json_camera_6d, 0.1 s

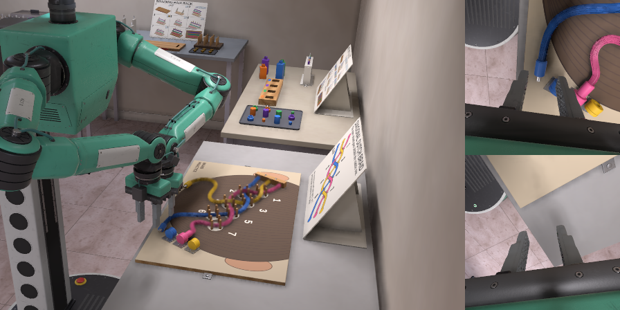R -219 169 1345, -5 91 42, 88 24 -42, 38. L -207 165 1543, -4 91 42, 97 13 -18, 38. Base. Camera 882, 5 -90 -42
{"right": {"position": [-0.219, 0.169, 1.345], "rotation": [0.479, -0.349, 0.806, 0.876, 0.242, -0.416], "gripper": 0.038}, "left": {"position": [-0.207, 0.165, 1.543], "rotation": [0.221, -0.405, 0.887, 0.975, 0.127, -0.185], "gripper": 0.038}, "base": [0.000, 0.000, 0.000]}

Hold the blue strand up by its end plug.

{"right": {"position": [-0.219, 0.169, 1.345], "rotation": [0.479, -0.350, 0.805, 0.876, 0.242, -0.416], "gripper": 0.038}, "left": {"position": [-0.207, 0.165, 1.544], "rotation": [0.222, -0.404, 0.887, 0.974, 0.126, -0.186], "gripper": 0.038}, "base": [0.000, 0.000, 0.000]}
